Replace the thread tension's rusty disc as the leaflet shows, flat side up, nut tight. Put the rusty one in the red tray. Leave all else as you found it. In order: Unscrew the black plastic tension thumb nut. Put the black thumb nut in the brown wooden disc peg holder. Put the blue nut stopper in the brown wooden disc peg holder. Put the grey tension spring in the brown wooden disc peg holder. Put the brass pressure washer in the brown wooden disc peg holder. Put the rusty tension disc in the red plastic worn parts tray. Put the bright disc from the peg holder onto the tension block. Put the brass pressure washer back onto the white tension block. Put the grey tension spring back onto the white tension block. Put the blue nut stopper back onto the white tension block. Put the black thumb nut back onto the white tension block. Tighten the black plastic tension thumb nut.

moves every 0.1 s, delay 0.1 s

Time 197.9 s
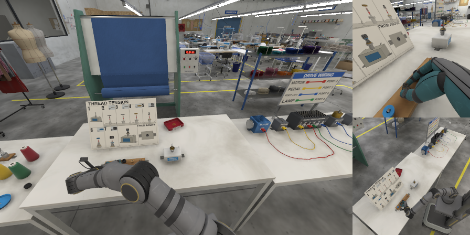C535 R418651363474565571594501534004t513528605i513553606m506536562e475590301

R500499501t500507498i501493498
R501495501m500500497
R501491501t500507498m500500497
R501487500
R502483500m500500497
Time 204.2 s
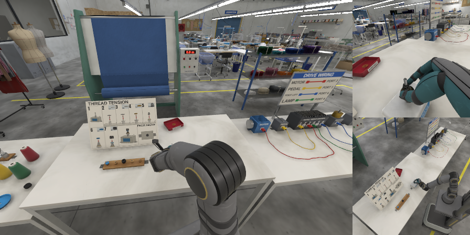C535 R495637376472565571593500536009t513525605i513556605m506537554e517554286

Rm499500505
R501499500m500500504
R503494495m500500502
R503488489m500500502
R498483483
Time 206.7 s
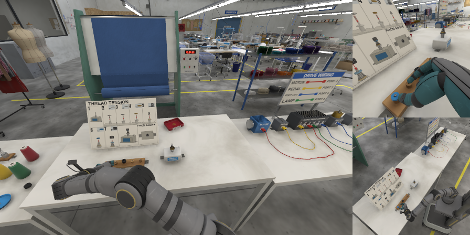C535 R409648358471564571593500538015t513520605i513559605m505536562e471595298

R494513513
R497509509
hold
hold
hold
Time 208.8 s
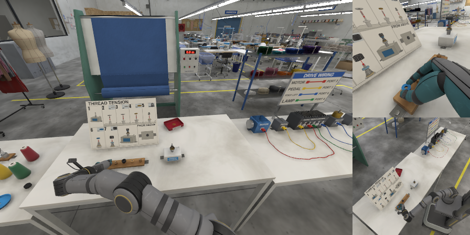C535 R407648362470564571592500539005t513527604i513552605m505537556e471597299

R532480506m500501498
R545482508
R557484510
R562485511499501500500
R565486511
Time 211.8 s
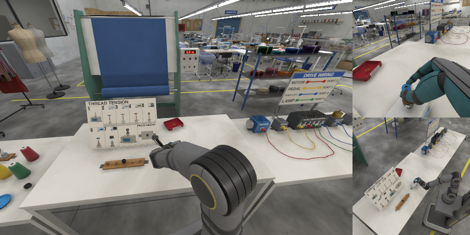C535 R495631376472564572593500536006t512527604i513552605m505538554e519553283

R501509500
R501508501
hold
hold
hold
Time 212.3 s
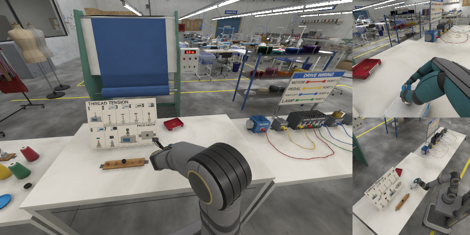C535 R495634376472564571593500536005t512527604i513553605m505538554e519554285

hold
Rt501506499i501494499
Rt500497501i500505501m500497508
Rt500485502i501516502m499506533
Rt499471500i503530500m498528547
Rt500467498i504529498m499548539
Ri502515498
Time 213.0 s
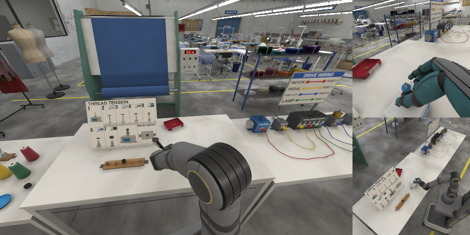C535 R495634376472564571593500536043t512507606i515576607m504551596e519554285

Ri502509498m500522504
Rm500513500
Rm500509499
hold
hold
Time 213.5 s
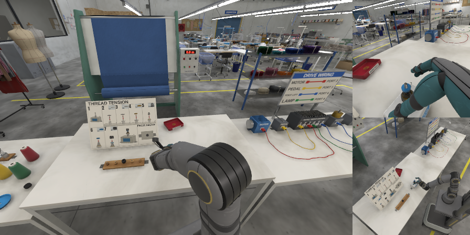C535 R495634376472564571593500536081t512490603i517587605m504589605e519554285

hold
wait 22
R502493495t500507501i500497500m500496500
R503487489499499499500t500513501i500491500m500490500
R500482484496495496500t500514500i501489500m500487500
R493483483492491493500t500512500i501492499m500487500
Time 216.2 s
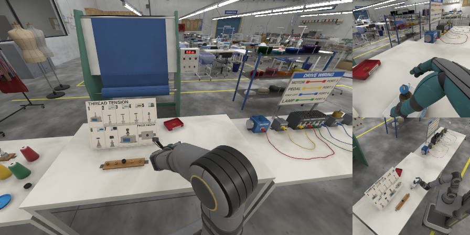C535 R496631374472565571593500537069t513499605i517580606m504583605e520553282

R477491487489487490500t500512500i500491499m500487500
R463499492488486488500t500507500i500488500m500488500
R452507496488485487500t500507500i500489500m500490500
R447510497487485487500i500495500m500495500
R445512498487484488500i500497500m500497500
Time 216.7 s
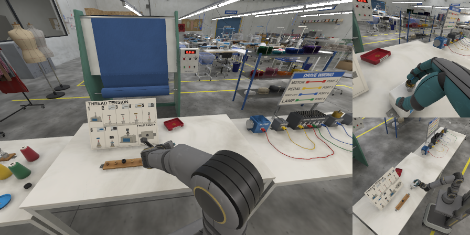C535 R483630369472579555584493554038t512513604i518564605m504564605e520553279

R445512498487484488500i500498500m500499500
R445512498487484488500t501510499i500492499m500496500
R445512498487485488500t500502500i500499500m499500500
R445512498487485488500t500499500i500502500
R446513498488485488500m500501500
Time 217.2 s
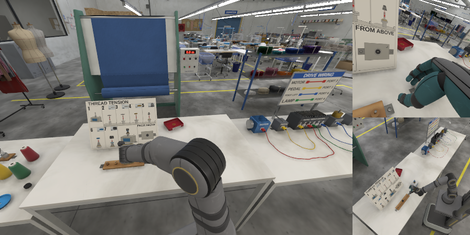C535 R460636367478592532568491572029t513519604i518560605m503562605e511557290

R445513498488484488500
R445513498488484488500
R446513498488484488500
R450515498488485489500
R461519498489487490500
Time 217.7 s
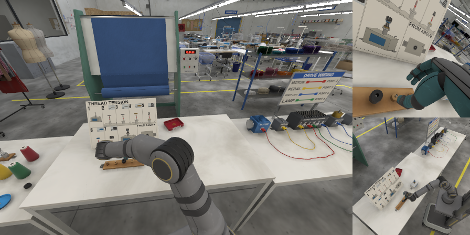C535 R435642366492599509547496588034t513516604i518562605m504562605e496570304

R473522499491489491500
R486522500494492494500
R494519501
R499512501
hold
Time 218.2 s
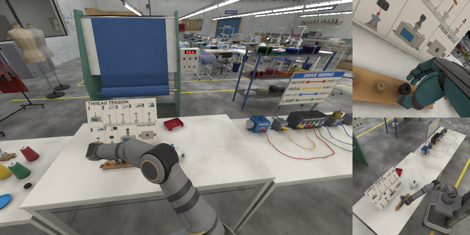C535 R428650365500600500537500593034t513516604i518562605m504562605e489579308

R501502500
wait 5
R501499500
hold
hold
Rt500505500i500496500m500496500
hold
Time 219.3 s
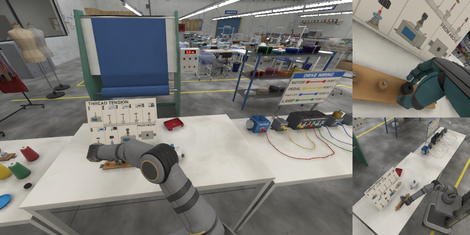C535 R428651365500600500537500593033t513516604i518562605m504562605e489579309

Rt500505500i500496500m500496500
Rt500504500i500496500m500496500
Rt500504500i500496500m500496500
Rt500504500i500496500m500496500
Rt500504500i500496500m500496500
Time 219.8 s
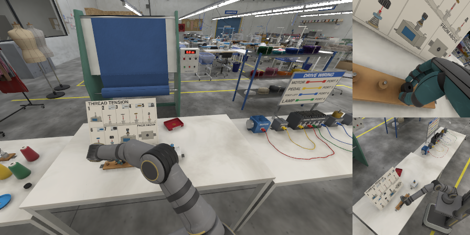C535 R428651365500600500537500593021t513523604i518556605m504556605e489579309

Rt500499500i500496500m500495500
Rt500501500i500499500m499500500
R501499500t500506498i500498499m500500499
Rt501511497i500496498m500499499
Rt501512497i500495498m500497499
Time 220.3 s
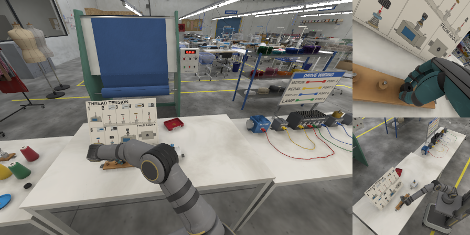C535 R428651365500600500537500593017t513524605i518553605m503554605e489579309

R501497501i499494499
R501494501t500509498m500496499
R502489501i499493498
R502485500
R505481501500499500500
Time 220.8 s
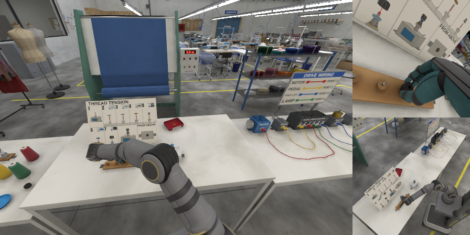C535 R428649365500600500537500593015t513526604i517554605m503554605e489578308

R511478502500497500500
R524477505500495500500
R538478508499493500500
R551480510499493500500
R559481512500492500500
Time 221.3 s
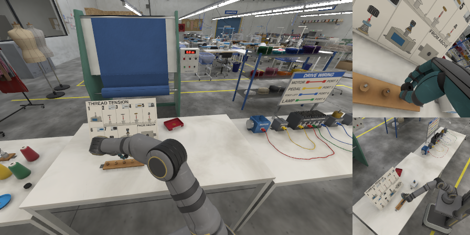C535 R435641366500600500532500595015t513525604i517553605m503553605e496571307

R563481512500491500500
R565481512500491500500
R565481512500491500500
R565481512500491500500
R565481512499491500500
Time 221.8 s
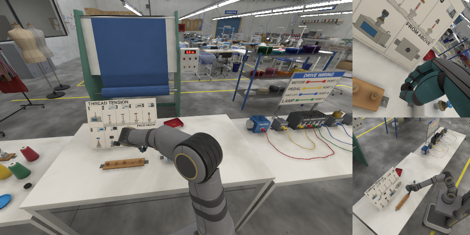C535 R463632371499600500519500598015t513525604i517553605m503553605e517557294

R565481512499491499500
R561483512500491499500
R556487511500492499500
R545494509500494500500
R532503507500496500500
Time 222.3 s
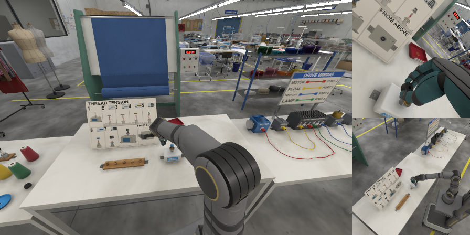C535 R486626376500600500507500600015t513525604i517553605m503553605e522553284

R519508504
R509507503
R503504501
hold
hold
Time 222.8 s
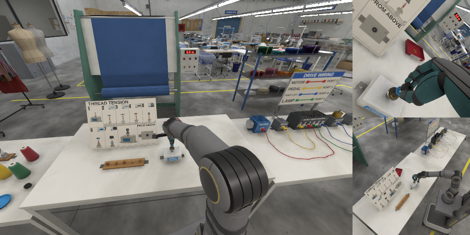C535 R495628377500600500503500600015t513525604i517553605m503553605e524553283

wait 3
R500500501
hold
hold
R499501501
R499502501
R499503501500499500500
R500504501
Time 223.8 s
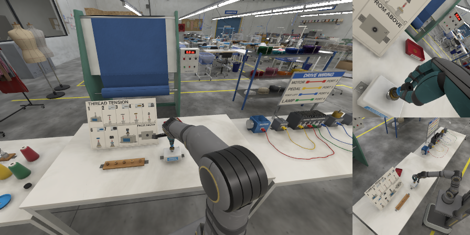C535 R494628377500600500504500600015t513525604i517553605m503553605e524553283

R500504500
R500504500
R500505500
R500506501
hold
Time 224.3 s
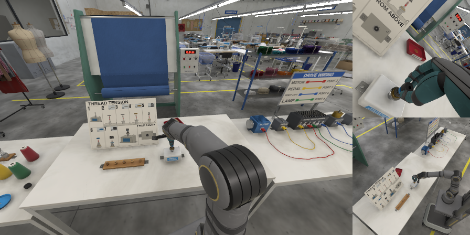C535 R494630377500600500503500600015t512525604i517553605m503553605e524553284

hold
Ri500496499m501496498
hold
hold
R500501500499519500500
R500501500499539500500
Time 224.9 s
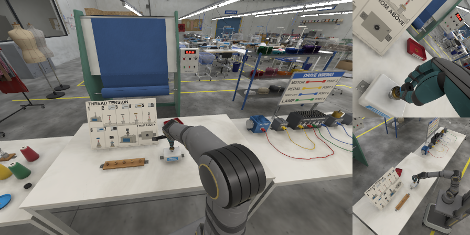C535 R494631377500600500503500600015t512525604i518553605m504553605e523553284

R500501501500556500500
R500500501501563499500
R500500501501566499500
R500500500501565499500e476522544
R500501500500550499500
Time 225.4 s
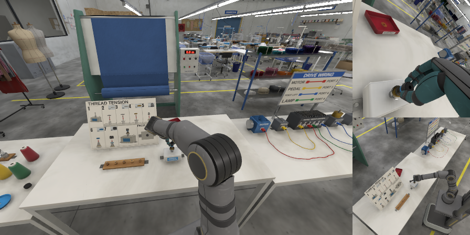C535 R494631378499600500580501560015t512526604i518554605m504554605e518559299

hold
R500500499500512499500
hold
Ri499494498
hold
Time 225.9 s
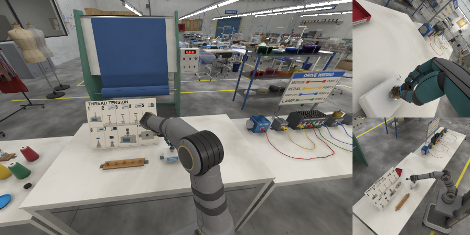C535 R494631378500600500593500538015t512526604i518554605m504554605e515562303

Rt501505499i500496499m500497499
Rt500501500i500499500m500499500
Rt500499500i500501500m500501500
Rt500499500i500501500m500502500
Rt500498500i500502500m500502500
Rt500497500i500502500m500502500
R500500500t500492500i500507500m500507500
Rt500491500i500510500m500507500
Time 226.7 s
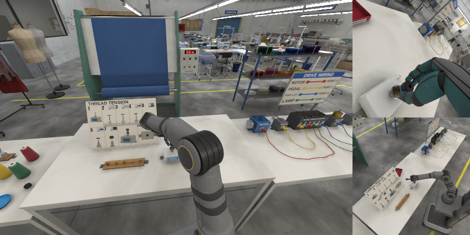C535 R494631377500600500593500538025t512522605i518559605m504559605e515562304

Ri500506500
Ri500502500
Ri500499500
hold
R503500504500499500500
R509500514500497500500
R515500521500496500500
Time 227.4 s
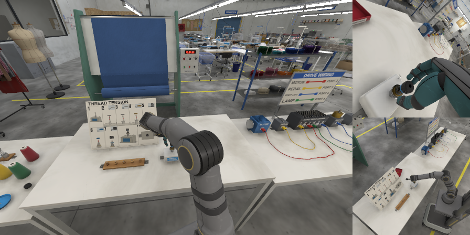C535 R494631378500600500592500538037t512515605i518564606m503564605e515562304

R519500521500494500500
R520500513500494500500
R521500503500494500500t500501500
R518500493500494500500
R513500484500494500500
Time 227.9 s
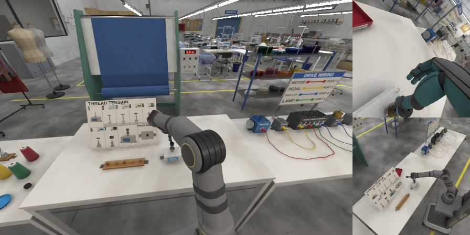C535 R501631384500600500589500545038t515513605i518564606m503564605e517562305

R504500480500494500500t494501500
R493501481500493500500t493498500
R483501487500493500500t494494500
R478501497500493500500t497493500
R479500507500494500500t499493500
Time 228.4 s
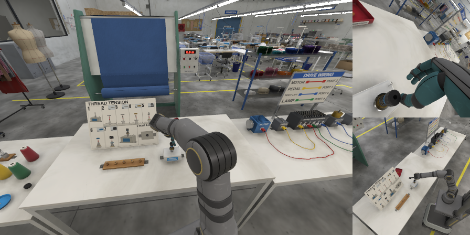C535 R501631378500600500585500553034t510518604i518564606m503564605e518558298

R485500516500494500500t502494500
R493500521500494500500t504496501
R503500521500494500500t506500501
R512500516500494500500t505503501
R518500506500494500500t504505500
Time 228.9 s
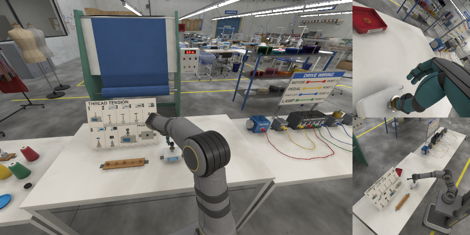C535 R497631383500600500580500560043t511508605i518564606m503564605e518560302

R519500497500494500500t501506500
R516500487500494500500t499506499
R509500482500494500500t494506499
R499500479500494500500
R488501483500494500500t491496500
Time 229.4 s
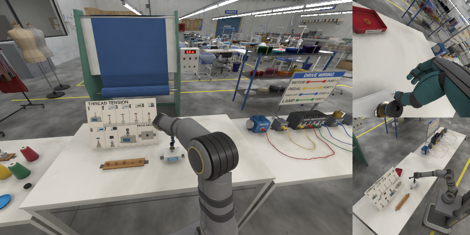C535 R503631382500600500575500566032t519520604i518564606m503564605e520558297

R480501492500494500500t494493501
R477501502499494500500t497491501
R480500512499493500500t501492501
R487501519500493501500t505494501
R498500522500494501500t508498501
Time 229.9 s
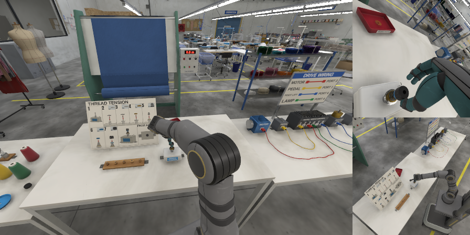C535 R497631380500600500569500572038t505513604i518564606m503564605e519557297

R509500519500494500500t507502501
R517500511500494500500t505505501
R519500501500494500500t502507500
R518500490500494500500t499507500
R513500483500494500500t495506499
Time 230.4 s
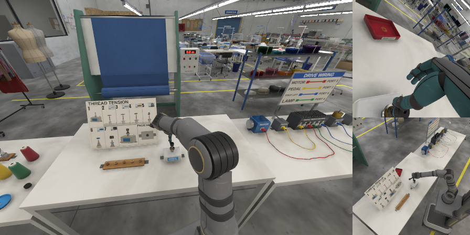C535 R499631386500600500562500578041t519510605i518564606m503564605e521558298

R503501480500494500500t492502500
R491501481500494500500t491496500
R481501488500493500500t493493501
R477501498500493500500t497491501
R479501508500494500500t501491501
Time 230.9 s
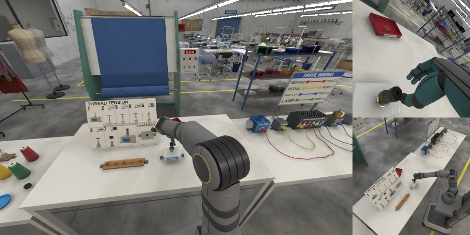C535 R500631380500600500555500583031t509521604i518564606m503564605e521556292

R484500516500494500500t505493501
R493500520500494500500t508498500
R504500520500494500500t508503500
R514500514500494500500t505506500
R519500505500494501500t502507500
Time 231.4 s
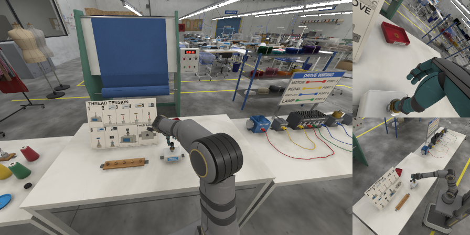C535 R495631385500600500547500588044t513507604i518564606m503564605e521557297

R519500494500494500500t499507500
R516501486500494500500t495506500
R507501481500494500500t492502500
R499501481500494500500t491497500
R495501486t493493500
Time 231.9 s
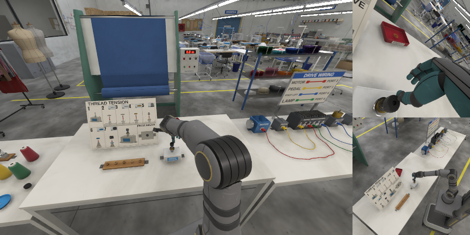C535 R501631384500600500540500592029t517522604i518564606m503564605e523556292

Rt496491501
Rt499493501
Rt501496501
Rt503500500
hold
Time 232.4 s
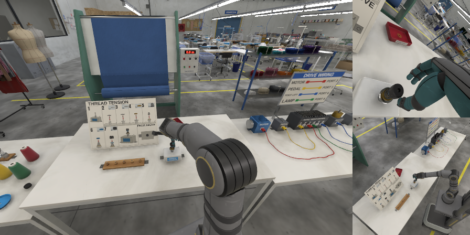C535 R500631380500600500537500593038t511513605i518564606m503564605e523555289

R494500500500499500500
R486500499500497500500
R480500504500495500500
R479500510500494500500t503500500
R486500517500494500500
R496500521500494500500t505504500
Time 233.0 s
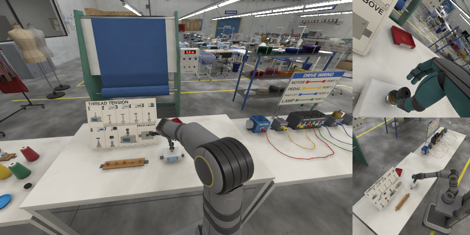C535 R495631381500600500532500595040t510511604i518564606m503564605e522555291

R507500519500494500500t503505500
R515500513500494501500t501505500
R519500503500494501500
R520500494500494500500t497502500
R514501486500494500500t495500500
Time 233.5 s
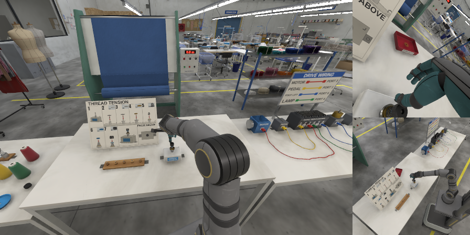C535 R497631387500600500523500597033t518519604i518564606m503564605e524556293

R505501481500494500500t494496501
R493501481500494500500t495493501
R484500485500494500500t498491501
R479500494500494500500t500492500
R477500503500494500500t504493500
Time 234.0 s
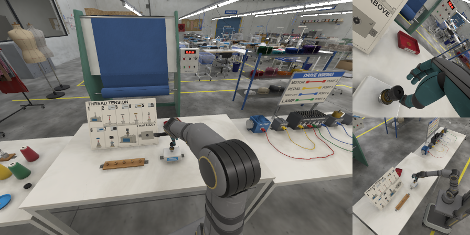C535 R498632381500600500516500599034t508518604i518564606m503564605e524554288

R481501513500494500500t506497500
R490500519500494500500t507501500
R502501519500494500500t505504500
R512500515500494500500t502505500
R518500507500495500500t500505500
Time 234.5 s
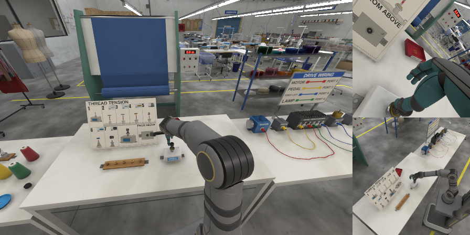C535 R492632385500600500507500600042t515510604i518564606m503564605e524556293

R521500498t497505500
R519500489t493503500
R512501481t491499501
R501502479t489493501
R489502481t492488501
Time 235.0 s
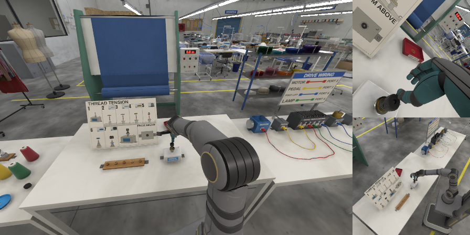C535 R498631384500600500503500600026t514526603i518564606m503564605e525554289

R481501491t496486501
R477501501t501488501
R481500511t505493501
R489501518t508499501
R502500519t507504501
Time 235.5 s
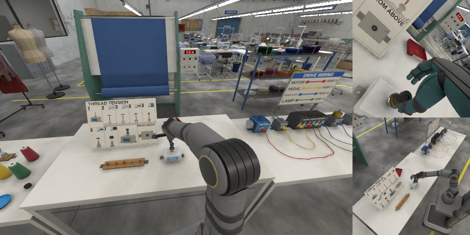C535 R492632382500600500503500600045t506506604i518564606m503564605e524555290

R512500517t505508500
R520500508t502510500
R523500499t497511499
R520500490t494510499
R515501483t488507499
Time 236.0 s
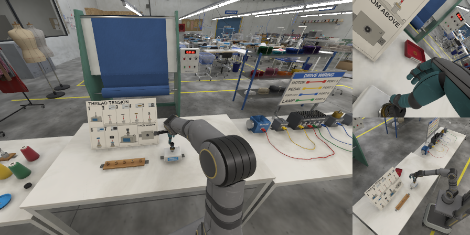C535 R495632387500600500503500600041t525511604i518564606m503564605e526556293

R505501481t482502500
R496502482t479495502
R489502489t477488503
R486502498t478481503
R489502507t478476502
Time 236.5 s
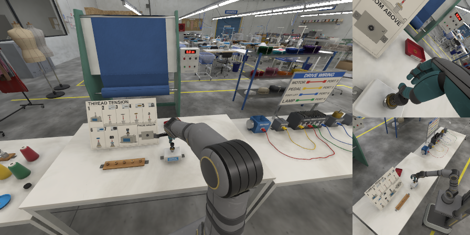C535 R494631381500600500503500600018t519533601i518564606m503564605e525554289

R495502514t482473502
R505502515t486473501
R516502513t490475499
R523502505t491479498
R527503496t490483498
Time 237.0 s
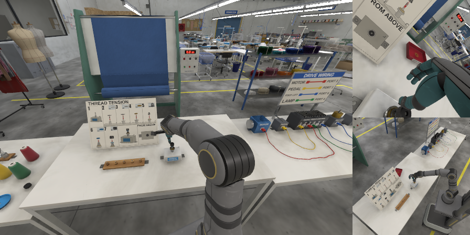C535 R492631387500600500503500600037t510514604i518564606m503564605e526556294

R523503487t485487498
R519504480
R514504480t475485497
Rt474479498
Rt472473498
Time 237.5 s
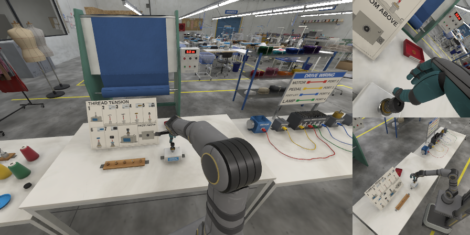C535 R497631384499600501504499600027t526525603i518564606m503564605e527554288

Rt469469498
R511504492t467466497
Rt466465496
R509504489t466466495
R502504481t466468495
R498504475t466468495
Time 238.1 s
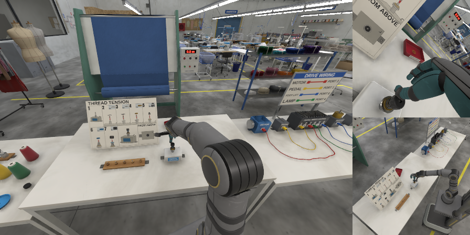C535 R497631383499600501504499600025t525527603i518564606m503564605e527554287

R499504477t468468495
Rt470466496
Rt483487495
Rt509509503
Rt516514505
